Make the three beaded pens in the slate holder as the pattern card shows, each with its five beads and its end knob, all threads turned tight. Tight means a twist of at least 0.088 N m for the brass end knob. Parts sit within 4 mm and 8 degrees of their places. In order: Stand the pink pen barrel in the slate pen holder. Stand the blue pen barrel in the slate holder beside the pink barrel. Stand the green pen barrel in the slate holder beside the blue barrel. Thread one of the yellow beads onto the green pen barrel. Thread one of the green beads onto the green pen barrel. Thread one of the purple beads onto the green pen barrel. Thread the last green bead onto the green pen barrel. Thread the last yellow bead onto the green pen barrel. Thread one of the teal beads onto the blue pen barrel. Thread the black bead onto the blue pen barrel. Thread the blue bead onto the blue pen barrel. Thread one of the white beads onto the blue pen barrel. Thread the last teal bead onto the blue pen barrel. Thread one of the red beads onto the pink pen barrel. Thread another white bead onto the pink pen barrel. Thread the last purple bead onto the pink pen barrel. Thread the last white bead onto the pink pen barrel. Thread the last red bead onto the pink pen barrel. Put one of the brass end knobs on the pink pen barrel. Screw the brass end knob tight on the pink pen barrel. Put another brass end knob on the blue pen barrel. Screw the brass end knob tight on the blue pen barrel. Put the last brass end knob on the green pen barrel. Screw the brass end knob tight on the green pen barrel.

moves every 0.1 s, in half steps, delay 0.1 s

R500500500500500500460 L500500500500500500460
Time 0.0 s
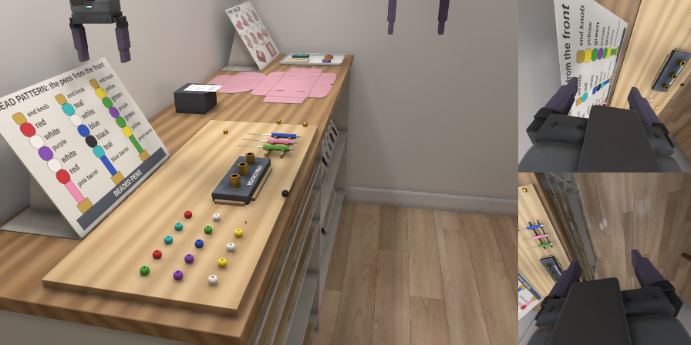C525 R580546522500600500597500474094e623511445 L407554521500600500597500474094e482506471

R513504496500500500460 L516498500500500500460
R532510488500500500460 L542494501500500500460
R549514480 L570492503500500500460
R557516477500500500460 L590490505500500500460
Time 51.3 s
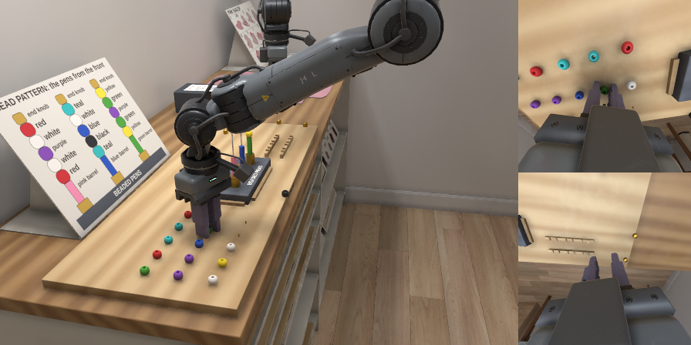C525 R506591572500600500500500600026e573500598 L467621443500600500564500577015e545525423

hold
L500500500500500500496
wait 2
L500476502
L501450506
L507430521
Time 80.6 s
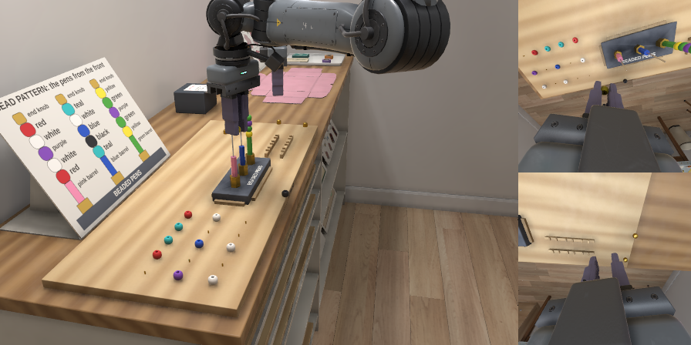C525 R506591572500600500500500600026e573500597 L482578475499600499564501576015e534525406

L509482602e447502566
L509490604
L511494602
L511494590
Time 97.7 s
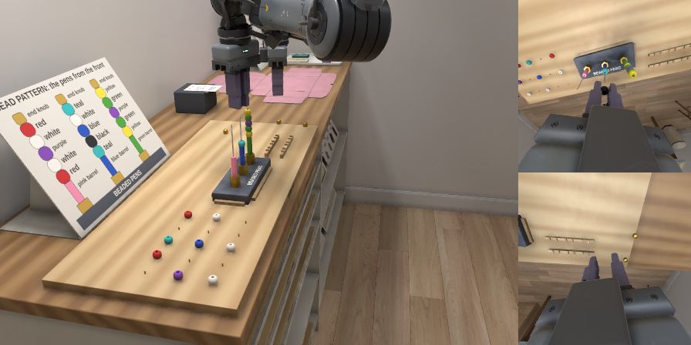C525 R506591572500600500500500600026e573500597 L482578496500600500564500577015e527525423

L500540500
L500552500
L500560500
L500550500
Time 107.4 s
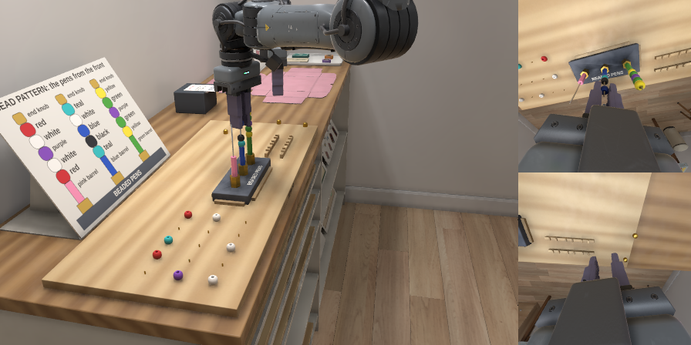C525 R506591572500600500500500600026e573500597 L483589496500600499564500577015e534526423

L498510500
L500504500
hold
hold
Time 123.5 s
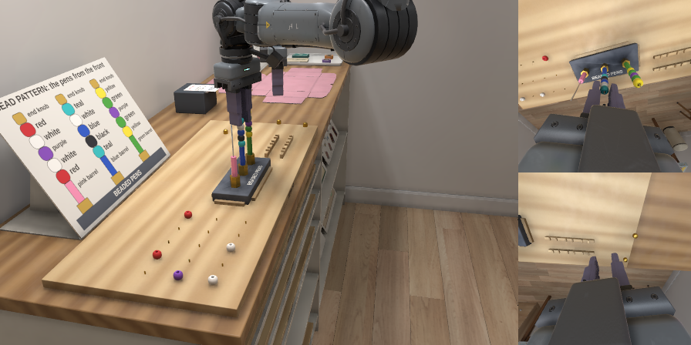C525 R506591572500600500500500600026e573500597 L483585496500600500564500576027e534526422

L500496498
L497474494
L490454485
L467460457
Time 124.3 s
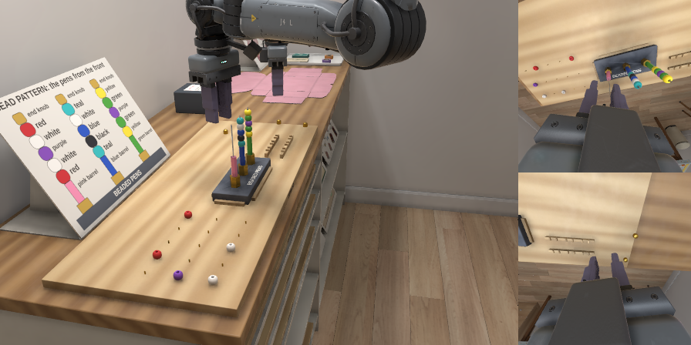C525 R506591572500600500500500600026e573500597 L469579477500600500565500576027e536526416

L456568438
L463582445500500502500
L466584451
L469578458
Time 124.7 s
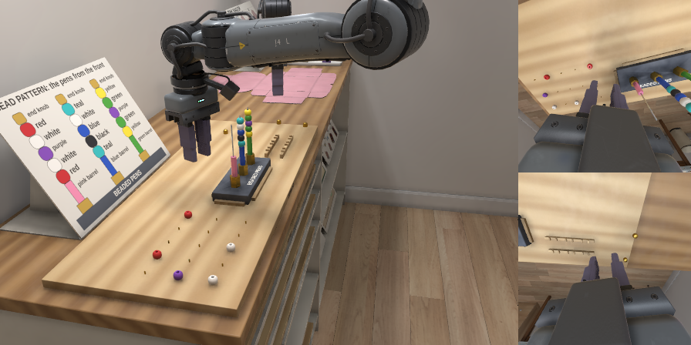C525 R506591572500600500500500600026e573500597 L460597465500600500564500576027e537526419

L472566464
L483546476
L492528485
L495512493
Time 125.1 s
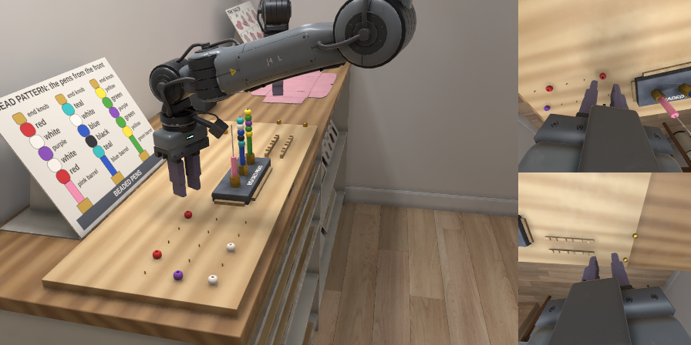C525 R506591572500600500500500600026e573500597 L456608459500600500564500576027e534526421

hold
hold
hold
L500518500
L500536500
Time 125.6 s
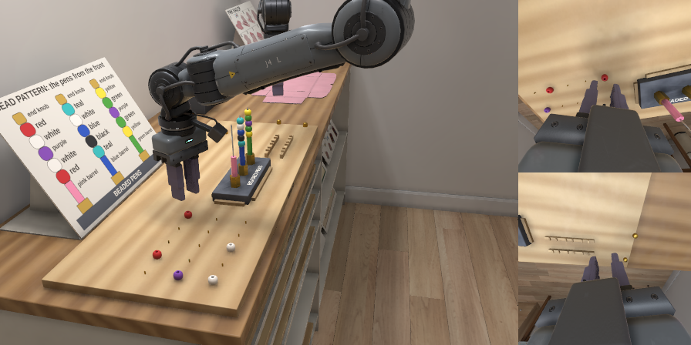C525 R506591572500600500500500600026e573500597 L456608458500600500564500576027e533526421

L500544502
L500546502
L500536500e488498517
L500524500
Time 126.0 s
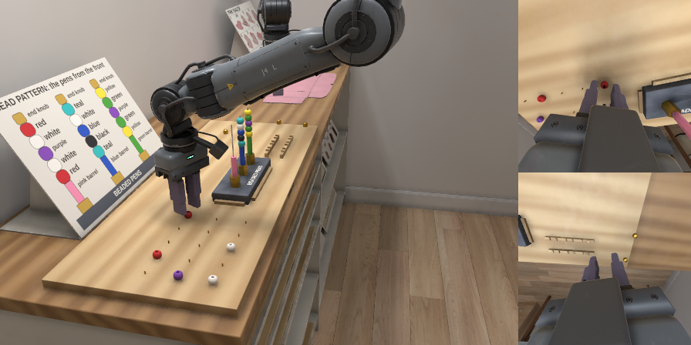C525 R506591572500600500500500600026e573500597 L456618459500600500564500576027e530525424

L500512502
hold
hold
L502500498500500500485
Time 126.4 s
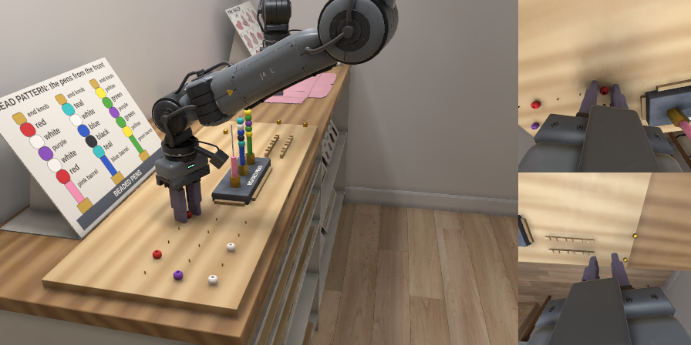C525 R506591572500600500500500600026e573500597 L455621459500600500564500577027e529525425

hold
L500500500
hold
hold
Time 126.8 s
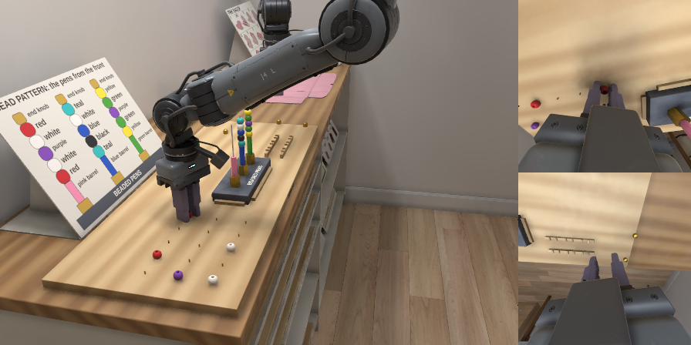C525 R506591572500600500500500600026e573500597 L456621459500600500564500577015e529525425

hold
L500500500500500500496
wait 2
L502478502
L503454504
L516436514
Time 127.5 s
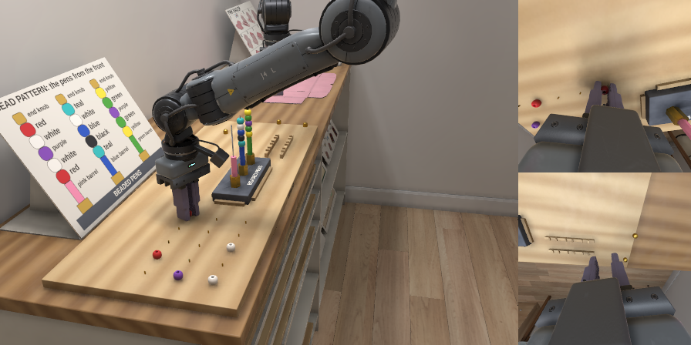C525 R506591572500600500500500600026e573500597 L456617459499600500564500576015e532525423

L527424526
L534420535
L538420537
L538420537
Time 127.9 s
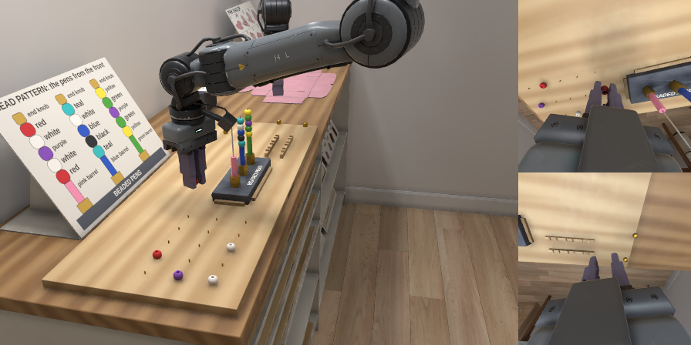C525 R506591572500600500500500600026e573500597 L462600465499600500564500576015e538526418

L537420539
L539422539
L541428540
L539446541
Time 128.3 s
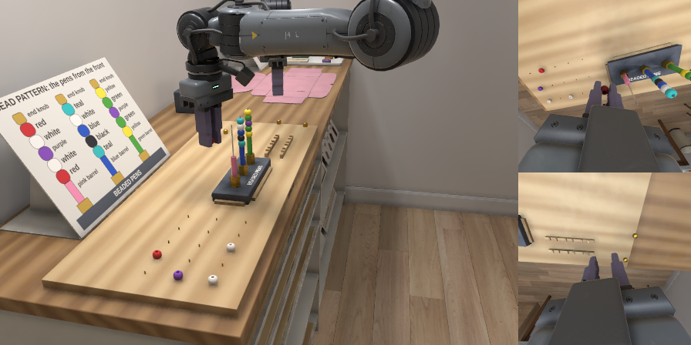C525 R506591572500600500500500600026e573500597 L471582473499600500564500576015e538526413

L537464539
L529480528
L518492516
L509498509
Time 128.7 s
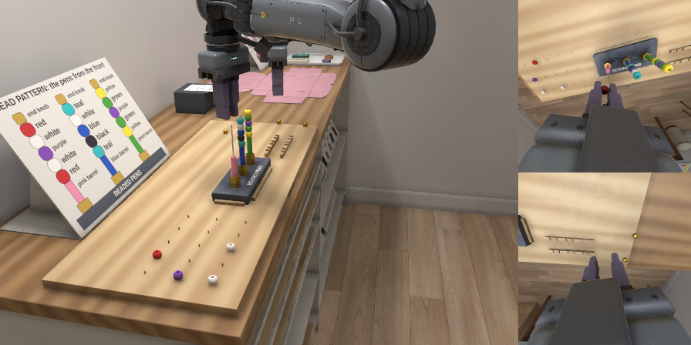C525 R506591572500600500500500600026e573500597 L478575480499600500564500576015e536526412

hold
hold
hold
L500516500
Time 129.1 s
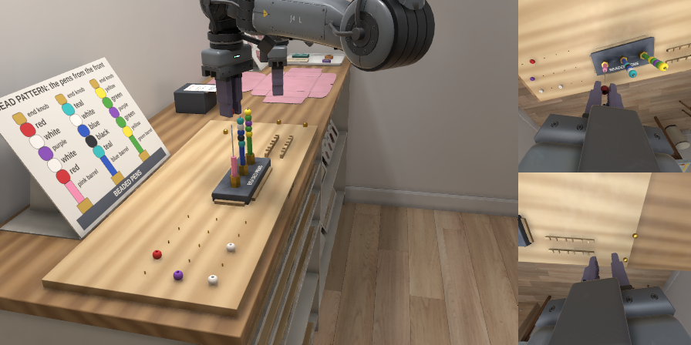C525 R506591572500600500500500600026e573500597 L479575481500600500564500577015e536526412

L500532502
L500532502
L500530500
L500542500
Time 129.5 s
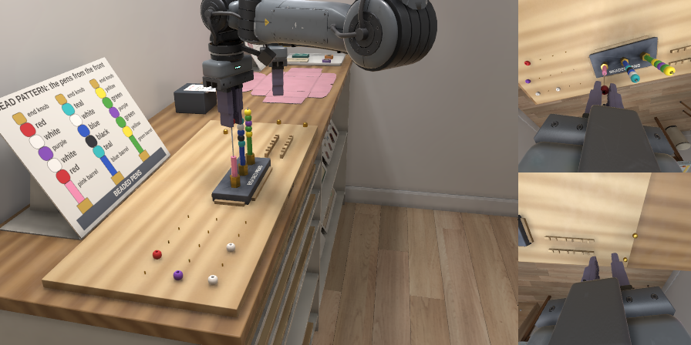C525 R506591572500600500500500600026e573500597 L479582482500600500564500577015e538526414

L500556500
L500560500
L500554498
L500540500
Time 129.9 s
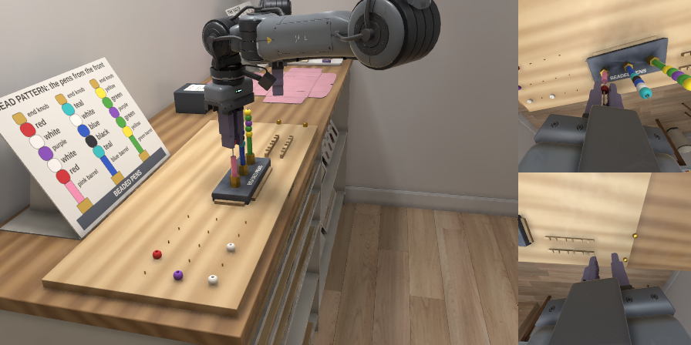C525 R506591572500600500500500600026e573500597 L479595481500600500564500577015e540526417

L500524500
L500510500
hold
hold
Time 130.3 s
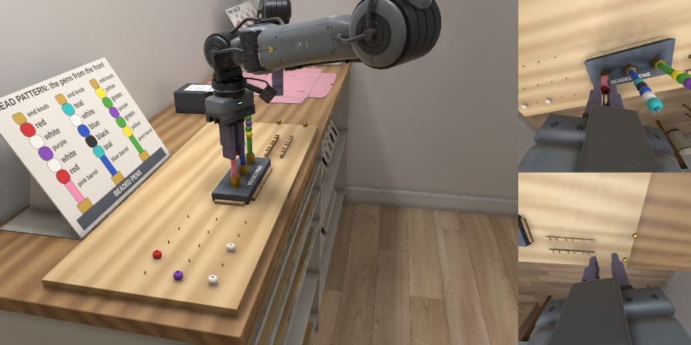C525 R506591572500600500500500600026e573500597 L479598482500600500564500577015e540526418

hold
L500500500500500500512
hold
hold
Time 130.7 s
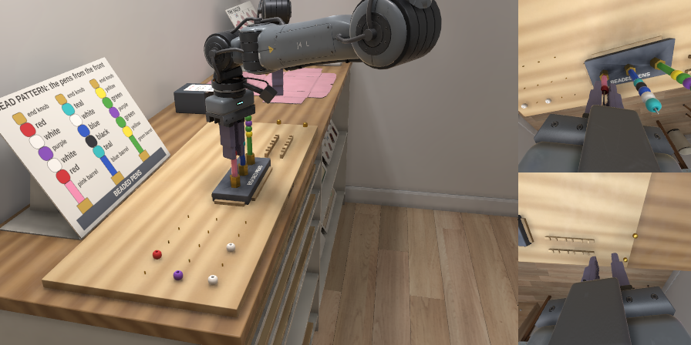C525 R506591572500600500500500600026e573500597 L479598482500600500564500577022e540526418

hold
L500496500
L500476500
L500450498
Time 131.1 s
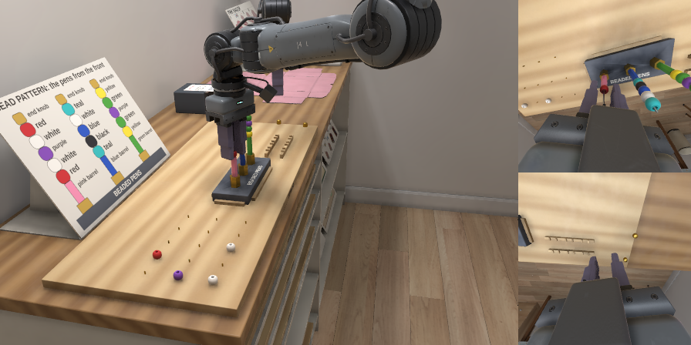C525 R506591572500600500500500600026e573500597 L479596482500600500564500577027e540526417

L498426498
L499414492
L499432464
L501462432
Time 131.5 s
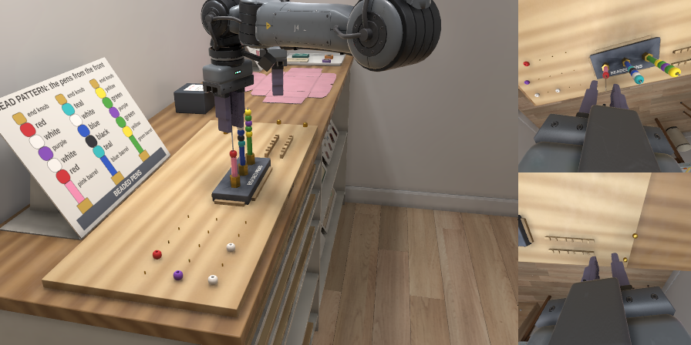C525 R506591572500600500500500600026e573500598 L478579478499600500564500577027e539526411

L503500414
L503530412
L501548417
L500558421
